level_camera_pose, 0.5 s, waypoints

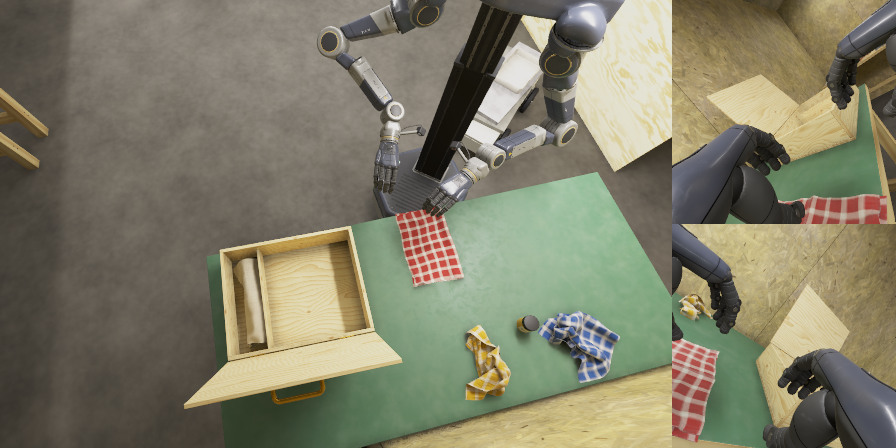R 172 1068 588, -8 81 -59, -9 -59 -80, 46, tips 15 17 125, 21 77 125, 4 78 125, -13 78 122, -28 80 110. L 308 1069 514, -45 81 -37, 63 58 51, 46, tips 15 -16 125, 21 -77 125, 4 -77 125, -13 -78 121, -28 -79 109. Base. Camera 2060, 0 92 39, 100 0 0
R543767397492581441491441420046t500500500i500500500m500500500r500500500l500500500 L577767379455581463563558551046t500500500i500500500m500500500r500500500l500500500 B500500500

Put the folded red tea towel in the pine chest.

R543767397492581441491441420045t500501500 Lt500499499l500501500 B504369674
